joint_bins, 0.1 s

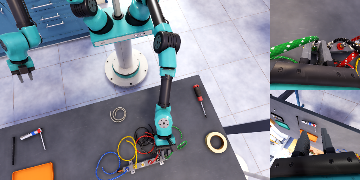R joints 26 4 129 -75 22 14, 465 -557 1058, 41 -32 -86, -28 85 -45, 30. L joints -8 76 49 -116 10 -82, 999 37 915, 87 -13 -48, -14 -99 1, 18. Camera 906 -84 1769, -32 6 -95, 25 97 -2

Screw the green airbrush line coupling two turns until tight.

128 128 128 128 128 128 81 129 129 126 111 129 145 49
